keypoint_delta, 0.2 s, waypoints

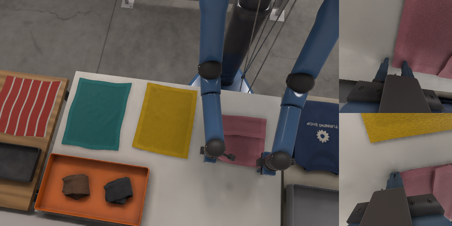R 166 1184 187, 1 100 5, 15 -5 99, 3. L 409 1182 131, 1 100 2, 14 -2 99, 37. Base. Camera 2039, -1 95 32, 100 1 0

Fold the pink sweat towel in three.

R500502500499501496501500505 L500504499 B500500500
